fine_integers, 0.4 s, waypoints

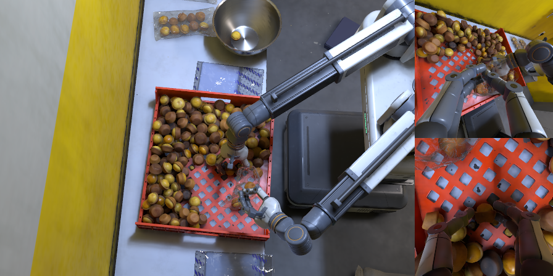R 587 263 29, 4 35 -94, 99 -15 -1, 33, tips 0 -26 145, 12 25 146, -12 25 146. L 548 389 220, 56 -62 -55, -36 -78 52, 0, tips 0 3 146, 12 -4 148, -12 -4 148. Camera 661 725 1664, 1 -33 -94, -100 -5 1
58736,26306,2852,-21817,-18746,-3840,3313,0,-2568,14535,1152,2451,14650,-1151,2458,14646,54850,38921,21963,23013,-1975,9036,0,0,303,14610,1151,-421,14801,-1152,-445,14802

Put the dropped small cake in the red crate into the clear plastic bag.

58735,26302,2836,-21816,-18740,-3834,2869,0,-2268,14535,1152,2351,14650,-1151,2258,14646,54856,38926,21965,23009,-1975,9040,0,0,-735,14124,1151,579,14309,-1151,569,14334
